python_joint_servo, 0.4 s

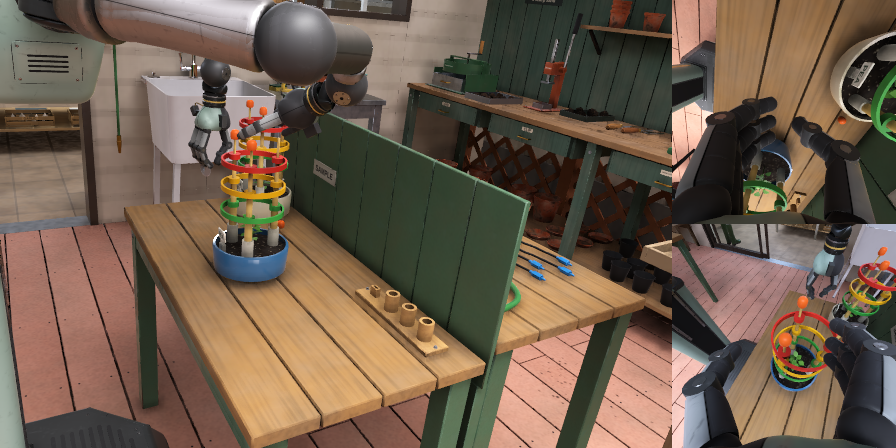R joints 81 55 -88 106 -51 43 125, 447 -79 1098, -31 80 -52, 90 42 10, 99, tips 0 -60 145, 23 59 147, 0 56 147, -23 56 147. L joints 101 49 -125 113 -64 -2 -16, 449 278 924, -3 1 -100, 97 23 -3, 17, tips 0 18 145, 23 -17 146, 0 -17 147, -23 -17 146. Torso joints 823. Base. Camera -14 -1138 1363, 49 79 -38, 87 -49 10
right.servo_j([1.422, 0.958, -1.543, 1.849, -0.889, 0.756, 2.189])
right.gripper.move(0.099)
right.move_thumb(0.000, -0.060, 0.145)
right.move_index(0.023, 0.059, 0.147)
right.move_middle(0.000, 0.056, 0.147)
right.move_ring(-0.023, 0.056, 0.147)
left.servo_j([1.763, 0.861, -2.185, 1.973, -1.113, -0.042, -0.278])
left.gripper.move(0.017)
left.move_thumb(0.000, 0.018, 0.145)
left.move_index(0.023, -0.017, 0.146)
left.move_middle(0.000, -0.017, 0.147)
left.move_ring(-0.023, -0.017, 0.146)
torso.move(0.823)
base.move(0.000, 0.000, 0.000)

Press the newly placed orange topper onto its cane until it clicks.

right.servo_j([1.683, 0.690, -1.599, 1.949, -1.196, 0.445, 2.299])
right.gripper.move(0.072)
right.move_thumb(0.000, -0.049, 0.145)
right.move_index(0.023, 0.041, 0.147)
right.move_middle(0.000, 0.039, 0.147)
right.move_ring(-0.023, 0.039, 0.147)
left.servo_j([1.763, 0.862, -2.185, 1.974, -1.113, -0.042, -0.278])
left.gripper.move(0.018)
left.move_middle(0.000, -0.016, 0.147)
left.move_ring(-0.023, -0.016, 0.146)
